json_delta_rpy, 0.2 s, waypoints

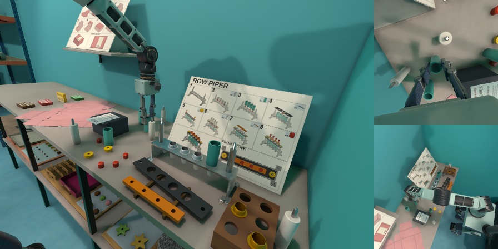R 618 83 873, 1 0 -100, -100 1 -1, 35. Base. Camera 89 -453 1165, 79 48 -39, 54 -83 8

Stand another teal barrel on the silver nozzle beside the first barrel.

{"arm": {"position": {"x": -1.4, "y": -2.6, "z": 33.0}, "grip": 0.22}, "base": {"forward": 0.0, "left": 0.1, "turn_left": 0.0}}
